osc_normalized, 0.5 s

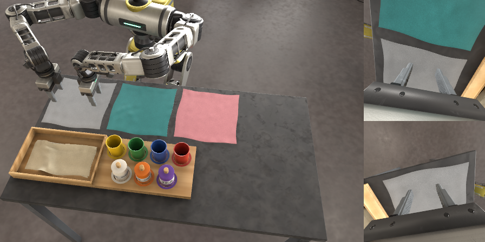R 396 -242 51, 1 0 -100, -97 -22 -1, 58. L 357 -77 50, 0 0 -100, 97 23 0, 58. Base. Camera 952 533 1003, -53 -20 -82, -36 93 0

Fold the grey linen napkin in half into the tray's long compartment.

[-0.009, -0.005, -0.196, 0.000, 0.000, 0.000, -0.05, -0.008, -0.006, -0.193, -0.004, 0.000, -0.005, -0.05, 0.000, 0.000, 0.000]
